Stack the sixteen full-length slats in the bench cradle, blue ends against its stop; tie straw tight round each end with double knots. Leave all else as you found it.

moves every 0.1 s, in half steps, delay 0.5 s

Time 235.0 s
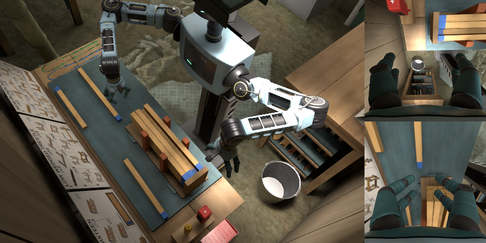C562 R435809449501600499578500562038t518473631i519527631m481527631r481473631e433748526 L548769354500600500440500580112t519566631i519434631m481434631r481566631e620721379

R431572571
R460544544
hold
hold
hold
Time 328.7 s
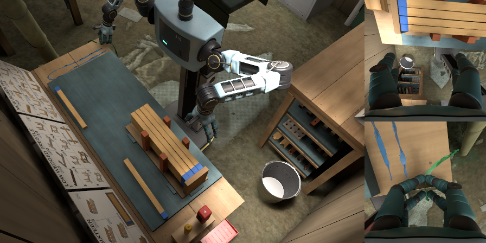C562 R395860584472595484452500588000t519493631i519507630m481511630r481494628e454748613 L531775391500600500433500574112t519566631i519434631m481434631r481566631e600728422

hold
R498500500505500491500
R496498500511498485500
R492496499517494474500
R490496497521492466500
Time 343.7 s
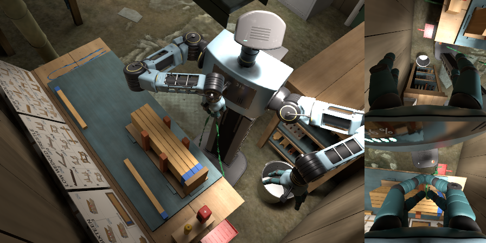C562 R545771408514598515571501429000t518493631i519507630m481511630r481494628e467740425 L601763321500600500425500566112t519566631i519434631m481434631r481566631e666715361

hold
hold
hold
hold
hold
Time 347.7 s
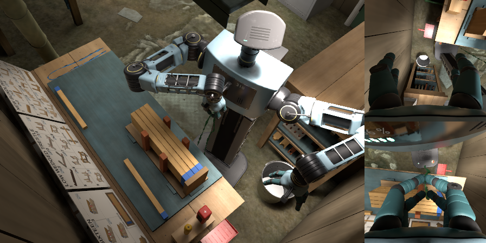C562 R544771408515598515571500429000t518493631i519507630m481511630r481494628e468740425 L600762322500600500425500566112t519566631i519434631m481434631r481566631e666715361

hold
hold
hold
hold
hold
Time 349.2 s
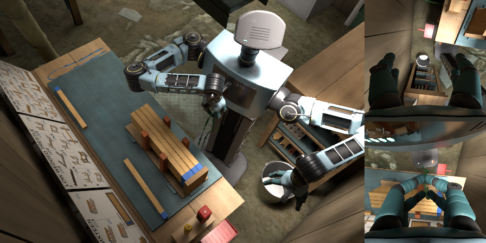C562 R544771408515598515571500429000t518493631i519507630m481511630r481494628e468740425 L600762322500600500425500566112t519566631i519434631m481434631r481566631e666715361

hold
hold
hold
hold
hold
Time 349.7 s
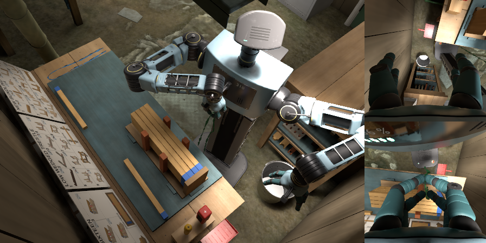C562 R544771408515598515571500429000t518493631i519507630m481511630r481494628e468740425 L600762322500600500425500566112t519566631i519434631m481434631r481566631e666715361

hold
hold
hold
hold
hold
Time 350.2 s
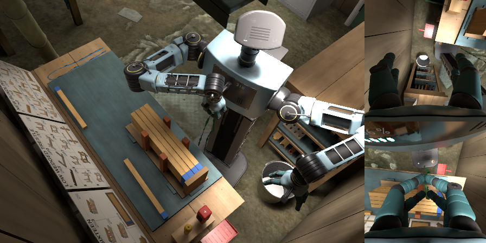C562 R544771408515598515571500429000t518493631i519507630m481511630r481494628e468740425 L600762322500600500425500566112t519566631i519434631m481434631r481566631e666715361

hold
hold
hold
hold
hold
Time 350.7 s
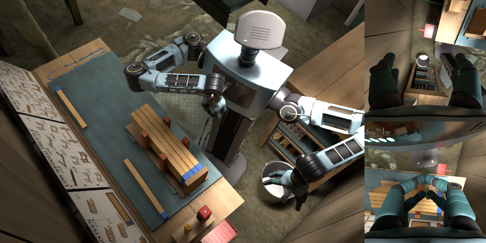C562 R544771408515598515571500429000t518493631i519507630m481511630r481494628e468740425 L600762322500600500425500566112t519566631i519434631m481434631r481566631e666715361

hold
hold
hold
hold
hold
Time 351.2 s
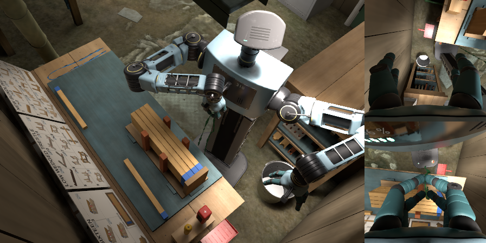C562 R544771408515598515571500429000t518493631i519507630m481511630r481494628e468740425 L600762322500600500425500566112t519566631i519434631m481434631r481566631e666715361

hold
hold
hold
hold
hold
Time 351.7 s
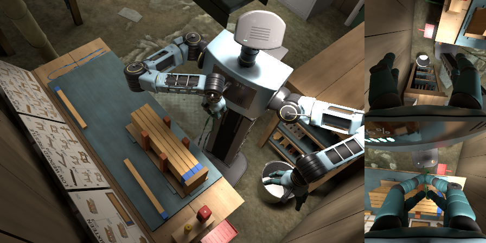C562 R544771408515598515571500429000t518493631i519507630m481511630r481494628e468740425 L600762322500600500425500566112t519566631i519434631m481434631r481566631e666715361

hold
hold
hold
hold
hold
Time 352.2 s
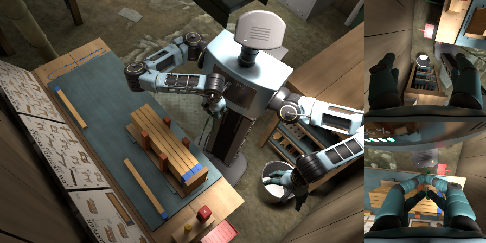C562 R544771408515598515571500429000t518493631i519507630m481511630r481494628e468740425 L600762322500600500425500566112t519566631i519434631m481434631r481566631e666715361

hold
hold
hold
hold
hold
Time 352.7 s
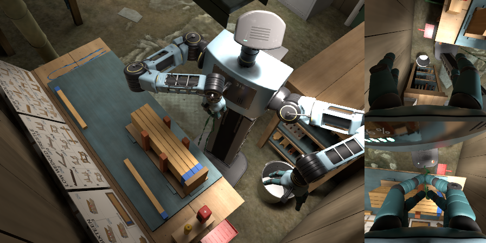C562 R544771408515598515571500429000t518493631i519507630m481511630r481494628e468740425 L600762322500600500425500566112t519566631i519434631m481434631r481566631e666715361

hold
hold
hold
hold
hold
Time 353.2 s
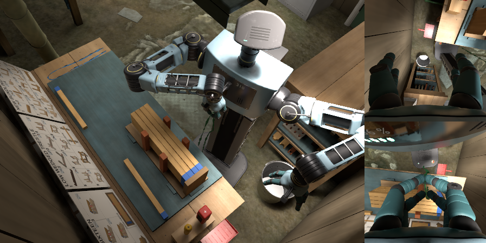C562 R544771408515598515571500429000t518493631i519507630m481511630r481494628e468740425 L600762322500600500425500566112t519566631i519434631m481434631r481566631e666715361

hold
hold
Le503518490
Le505554471
Le503588455
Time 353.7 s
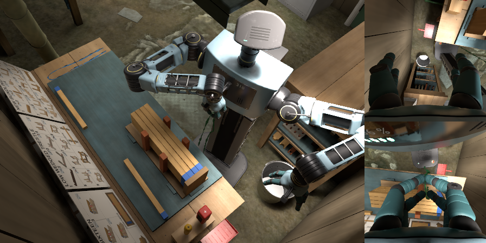C562 R544771408515598515571500429000t518493631i519507630m481511630r481494628e468740425 L600762322500600500425500566112t519566631i519434631m481434631r481566631e666715361

Le499604450
Le493596454
Le488574463
Le489554471
hold
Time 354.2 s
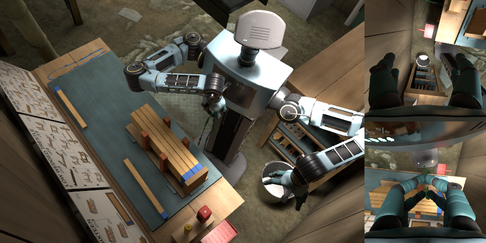C562 R544771408515598515571500429000t518493631i519507630m481511630r481494628e468739425 L600762322500600500425500566112t519566631i519434631m481434631r481566631e666717360

Le492524485
hold
Le495514490
hold
Le497506494
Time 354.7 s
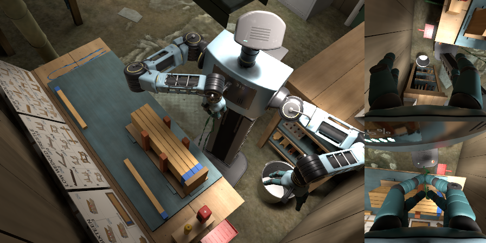C562 R544771408515598515571500429000t518493631i519507630m481511630r481494628e468740425 L601762321499600500425500566112t519566631i519434631m481434631r481566631e666734352

L498498504t500495500i500505500m500505500r500495500e497504494
R502504500498502502500 L486502501t500488500i500512500m500512500r500488500e488510485
R503512492496502504500 L468506499500500502500t500488500i500512500m500512500r500488500e479512476
R508524479493506507500 L437512494501500506500t500489500i500511500m500511500r500489500
R511534469491508509500 L404518488503500510500t500489500i500511500m500511500r500489500
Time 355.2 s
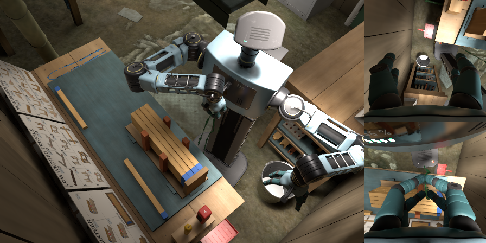C562 R544771408515598515571500429000t518493631i519507630m481511630r481494628e468740425 L600762321500600500425500566112t519566631i519434631m481434631r481566631e665737350

R514544460489510511500 L370528485503500512500t500489500i500511500m500511500r500489500
R513550454487512513500 L343534482503502514500t500489500i500511500m500511500r500489500e390528423
R509554455485512514500 L319540484504502516500t500489500i500511500m500511500r500489500
R506554457485510512500 L306544486504500518500t500489500i500511500m500511500r500489500
R498548464489508509500r500511494 L300548490504500520500t500489500i500511500m500511500r500489500e370482451
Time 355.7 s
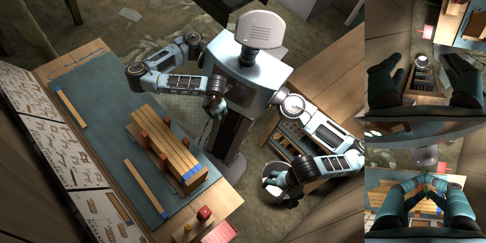C562 R545774406512598513569501428000t518493631i519507630m481511630r481494628e469739424 L595764321498600500425499566089t519552631i519447631m481447631r481553631e661739347

R489542471 L298552495506500521500t500488500i500512500m500512500r500488500e376462463
R479536474 L307554500506500521500t500488500i500512500m500512500r500488500e377470476
R471530475 L318556507506500521500t500494500i500512500m500512500r500488500
R467526475500500498500 L339558519506502519500t500495499i500506499m500506499r500494499
R467524475502500496500 L360558530508502519500t500497499i500504499m500504499r500496499
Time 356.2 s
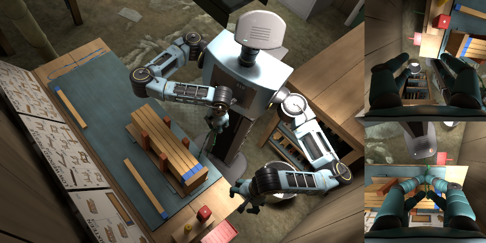C562 R547785396503600504564501423000t518493631i519507630m481511630r481494628e474740419 L557772316488599506426488566053t519533631i519464632m481464632r481536632e632747330

R472524481502500496500 L386560542510502517500t500491497i500511496m500511496r500489496
R481524488502500496500 L403562554512502519500t500498500i500505499m500505499r500495499
R489524495502500496500 L412568563516504518500t500494498i500512497m500512497r500489497
R496524498 L415572571518506518500t500504502i500496502m500496502r500504502
R498526500502500496500 L415576573518508520500
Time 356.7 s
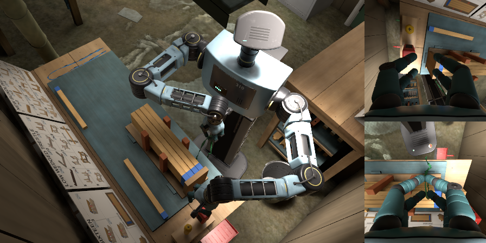C562 R542791390504600504563501422000t518493631i519507630m481511630r481494628e472743421 L522784318477597512429475566028t519522631i519477631m481477631r481523631e608745327

R500526502502500496500 L419580575518508520500
R502526504504500496500 L427580570518508520500
R505526508504500496500 L436580563518508516500
R511528511504500496500 L451578549514508515500
R518530516504500496500 L463578536509506511500
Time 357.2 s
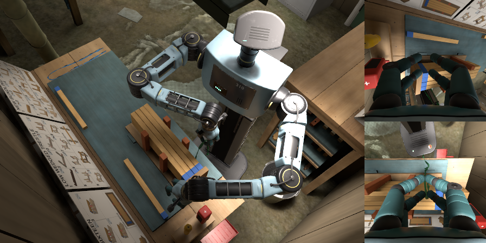C562 R539796388506600505563500422000t518493631i519507630m481511630r481494628e470746423 L504796329469592522434462565017t519518630i519484630m481484630r481516630e598751329

R527534523 L480576524505506508500
R535538529 L493576515
R542542536498500500500 L501578508502504502500
R550548541496500502500 L505580506502504502500
R553550543 L507578507502504500500
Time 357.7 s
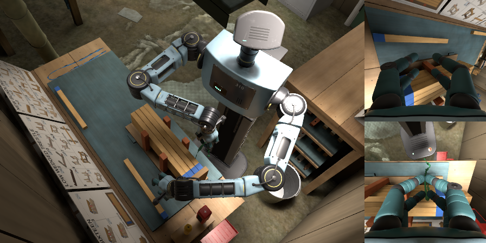C562 R540801389509599508563500422000t518493631i519507630m481511630r481494628e470750423 L490812341461585535443448564026t519521631i519479631m481479631r481521631e588762334

R551554543496500504500 L509576507500504498500
R546556539498500502500e528524481 L507570507500504498500
R542556536 L507562507500504498500
R536558533 L507548507
R531558527 L505534506500502498500
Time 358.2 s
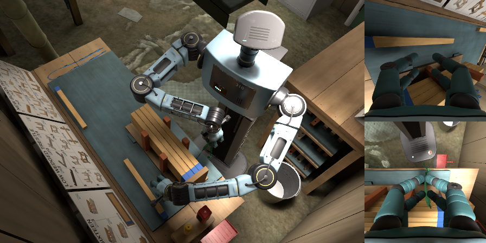C562 R548810395509599508563500422000t518493631i519507630m481511630r481494628e472754421 L489827344461583539446445564026t519521631i519479631m481479631r481521631e585769338

R522562520 L502520504
R516564514
R511570507498500502500
R508574503496500502500 L502500502
R506568501496500504500
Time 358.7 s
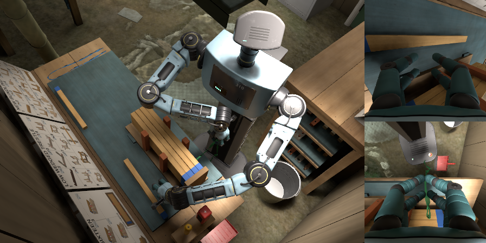C562 R556822402507599507563500422000t518493631i519507630m481511630r481494628e478760417 L490840345463584540448445565026t519521631i519479631m481479631r481521631e582774343

R506556501496500502500
R504536502496500502500
hold
hold
hold
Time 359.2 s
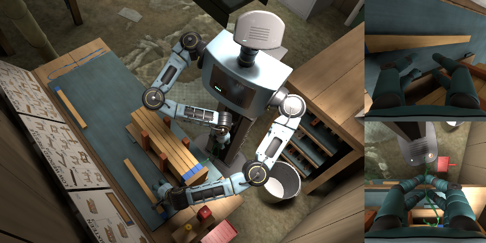C562 R559836403506600506563501422000t518493631i519507630m481511630r481494628e482766417 L490842345463584540447446565026t519521631i519479631m481479631r481521631e581775344

hold
hold
hold
hold
L502498500
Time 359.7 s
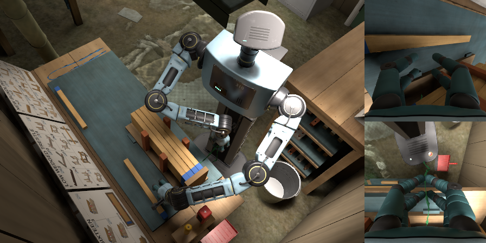C562 R560841403505600504563500422000t518493631i519507630m481511630r481494628e485770417 L490842345463584540447446565026t519521631i519479631m481479631r481521631e581775344

hold
hold
hold
hold
hold
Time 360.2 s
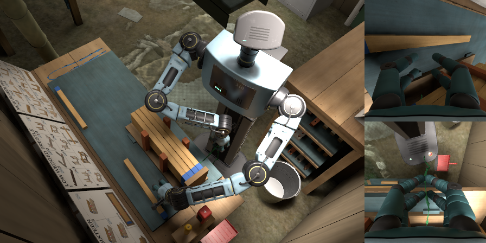C562 R560841403505600504563500422000t518493631i519507630m481511630r481494628e485770417 L490842345463584540447446565026t519521631i519479631m481479631r481521631e581775344

hold
hold
hold
hold
hold
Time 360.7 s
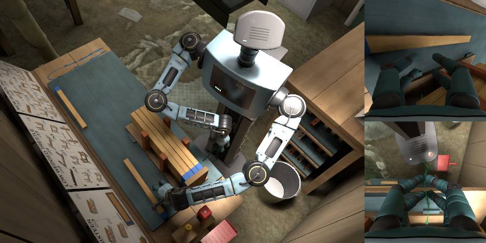C562 R560841403505600504563500422000t518493631i519507630m481511630r481494628e485770417 L490842345463584540447446565026t519521631i519479631m481479631r481521631e581775344

hold
hold
hold
hold
hold
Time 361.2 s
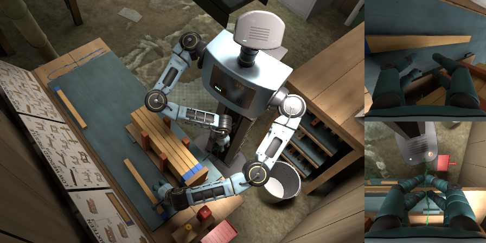C562 R560841403505600504563500422000t518493631i519507630m481511630r481494628e485770417 L490842345463584540447446565026t519521631i519479631m481479631r481521631e581775344

hold
hold
hold
hold
hold
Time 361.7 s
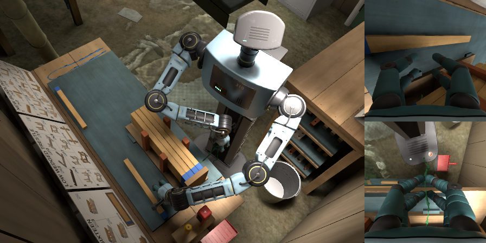C562 R560841403505600504563500422000t518493631i519507630m481511630r481494628e485770417 L490842345463584540447446565026t519521631i519479631m481479631r481521631e581775344

hold
R496502496
R489506491498500502500
R480512482496500504500
R471516475495500507500
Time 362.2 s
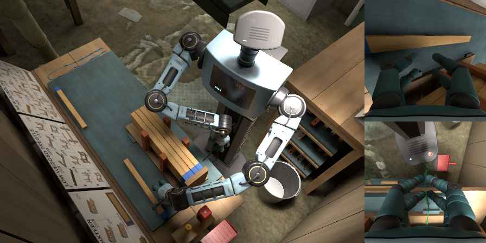C562 R560841403505600504563500422000t518493631i519507630m481511630r481494628e485770417 L490842345463584540447446565026t519521631i519479631m481479631r481521631e581775344

R462518468495500507500
R456518462495500507500
R454516459495500507500e484484504
R451512457
R445508453
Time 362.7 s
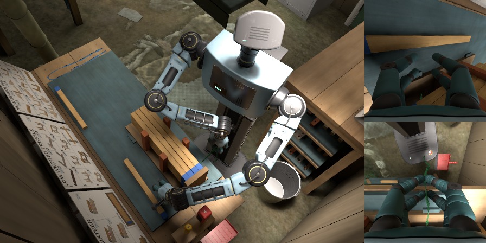C562 R558843401504600503563500422000t518493631i519507630m481511630r481494628e484769417 L490842345463584540447446565026t519521631i519479631m481479631r481521631e581775344

R439506452
R441502456
R450502463
R469500477
R485500488
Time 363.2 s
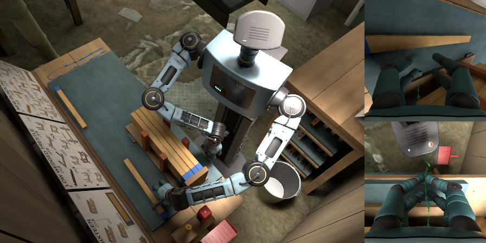C562 R549846393500600501563500422000t518493631i519507630m481511630r481494628e482767418 L490842345463584540447446565026t519521631i519479631m481479631r481521631e581775344

hold
hold
hold
hold
hold
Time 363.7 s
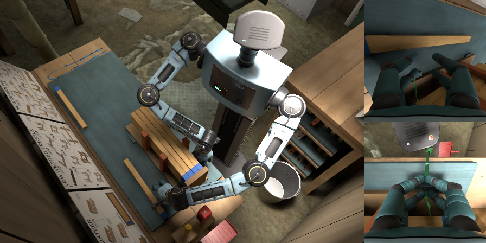C562 R539847385500600500563500422000t518493631i519507630m481511630r481494628e477765421 L490842345463584540447446565026t519521631i519479631m481479631r481521631e581775344

hold
hold
hold
hold
hold
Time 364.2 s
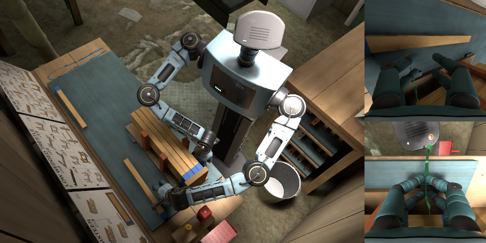C562 R538847385500600500563500422000t518493631i519507630m481511630r481494628e477765421 L490842345463584540447446565026t519521631i519479631m481479631r481521631e581775344

hold
hold
hold
hold
hold
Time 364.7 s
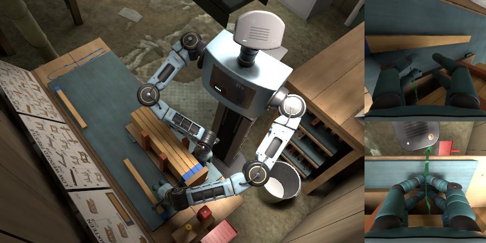C562 R538847385500600500563500422000t518493631i519507630m481511630r481494628e477765421 L490842345463584540447446565026t519521631i519479631m481479631r481521631e581775344

hold
hold
L504500502493500495500
L508500501484498486500
L512502501473498471500
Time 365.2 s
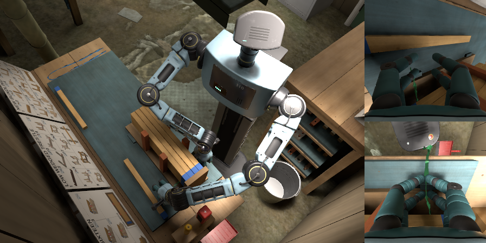C562 R538847385500600500563500422000t518493631i519507630m481511630r481494628e477765421 L490842345463584540447446565026t519521631i519479631m481479631r481521631e581775344

L516502500462498460500
L520504500455496452500
L520504500451496453500
L516502498456496458500
L512500499464498467500
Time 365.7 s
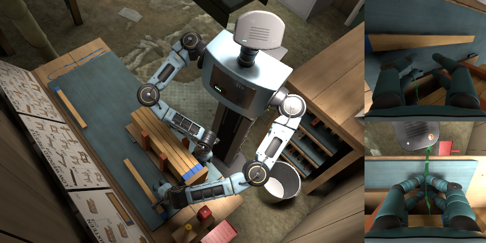C562 R538847385500600500563500422000t518493631i519507630m481511630r481494628e477765421 L491843344467587536445451568026t519521631i519479631m481479631r481521631e581774344

L508498499478498478500
hold
hold
hold
hold
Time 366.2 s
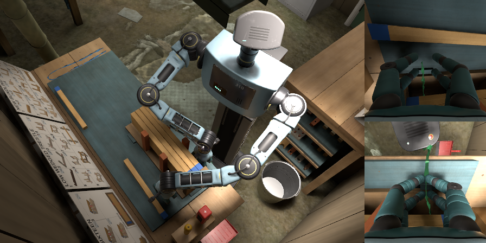C562 R538847385500600500563500422000t518493631i519507630m481511630r481494628e477765421 L495844343494599509434490575026t519521631i519479631m481479631r481521631e572768346

hold
hold
hold
L504504502500498500500
L504508504502496498500
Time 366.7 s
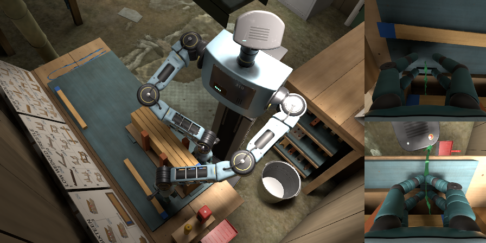C562 R538847385500600500563500422000t518493631i519507630m481511630r481494628e477765421 L496844343501600501434500575026t519521631i519479631m481479631r481521631e568766349

L507514505504492498500
L507518505504492496500
L505522506
L504522504502496498500
L502522504
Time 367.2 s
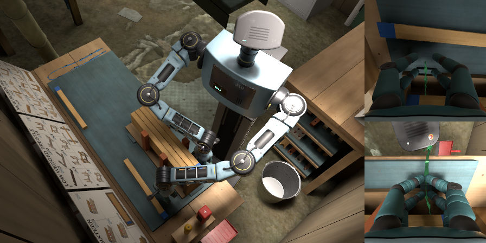C562 R538847385500600500563500422000t518493631i519507630m481511630r481494628e477765421 L496845343501600501433500574026t519521631i519479631m481479631r481521631e568766349

L502518502
hold
hold
hold
hold
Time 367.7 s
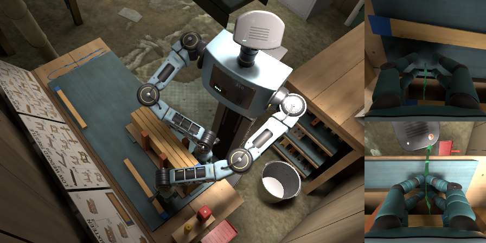C562 R538847385500600500563500422000t518493631i519507630m481511630r481494628e477765421 L496849344504600504430500572026t519521631i519479631m481479631r481521631e566768352

hold
hold
hold
hold
hold
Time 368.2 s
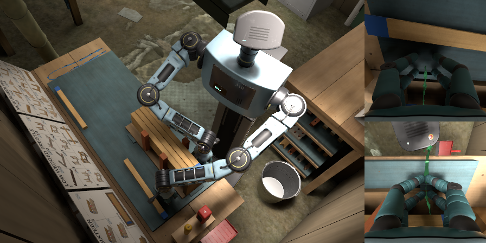C562 R538847385500600500563500422000t518493631i519507630m481511630r481494628e477765421 L496851343504600504430500571026t519521631i519479631m481479631r481521631e565769353

hold
Lm500506500r500494500
Lm500514496r500486496
Lm500514495r500486495
Lm500514495r500486495
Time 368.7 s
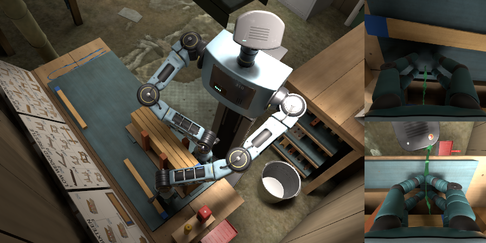C562 R538847385500600500563500422000t518493631i519507630m481511630r481494628e477765421 L496851344504600504430500571026t519521631i519479631m481479631r481521631e565769353

Lm500514494r500486494
Lm500513493r500487493
Lm500513493r500487493
hold
hold
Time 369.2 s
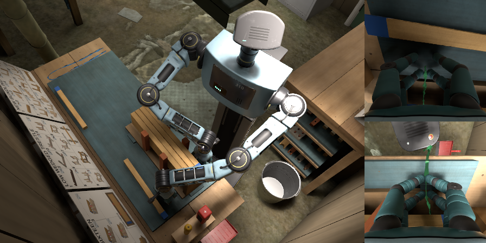C562 R538847385500600500563500422000t518493631i519507630m481511630r481494628e477765421 L496851344504600504430500571026t519521631i519479631m481490628r481510628e566769353

hold
hold
hold
Rt500490500i500509501m500508501r500492503
Rt500487500i500508500m500510501r500489502
Rt500486500i500508500m500510501
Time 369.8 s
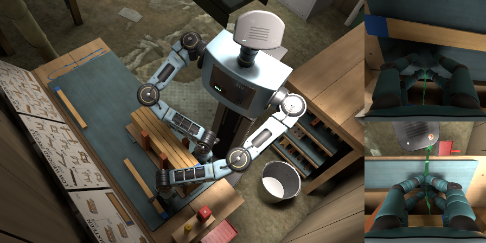C562 R538847385500600500563500422000t518493631i519507630m481511630r481494628e477765421 L496851344504600504430500571026t519521631i519479631m481491628r481509628e566769353

Ri500509500m500508501r500490501
Ri500509501r500492501
Rr500494501
hold
hold
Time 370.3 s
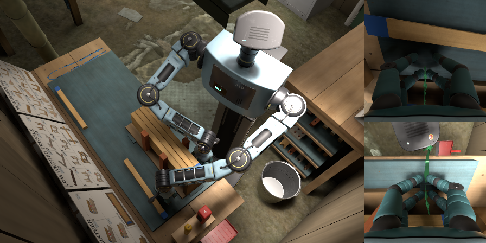C562 R538847385500600500563500422010t518486631i519512631m481515630r481490629e477765421 L496851344504600504430500571026t519521631i519479631m481491628r481509628e566769353

hold
hold
hold
R505492506t500502500i500499500m500499500r500501500 L502492502500496502500
R507484509t500503500i500494499m500495499r500505499 L502484502500492504500
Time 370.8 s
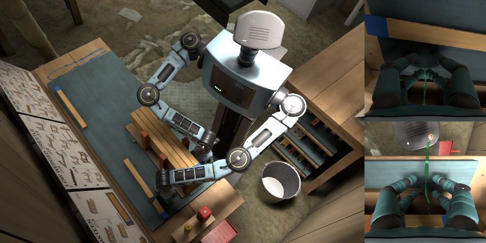C562 R538847385500600500563500422029t518477631i519522631m481522631r481478631e477765421 L496851344504600504430500571026t519521631i519479631m481491628r481509628e566769353

R509472513t501500500i500499500m500499500r500501500 L502472502503484508500
R514466517t500501500 L502460500505480512500
R514466519 L502450502506476516500
R514472521i500501500 L502440502506476517500
R510482519494500497500 L502434504506480519500
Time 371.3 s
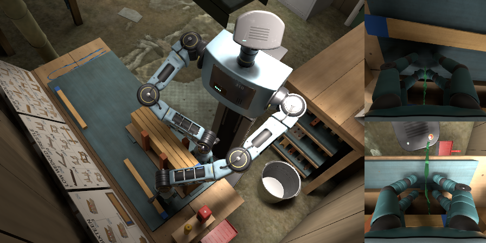C562 R538847385500600500563500422029t518477631i519522631m481522631r481478631e477765421 L496851344503600504430500571026t519521631i519479631m481491628r481509628e566769353

R506490519487502491500t500499500e478492518 L502430504506484521500
R502498522476502482500 L503422506507490525500r500487493
R500500522465502475500 L503412506507492527500
R498504524457502470500 L503400506507494531500
R496502524450500467500 L503390506508494535500
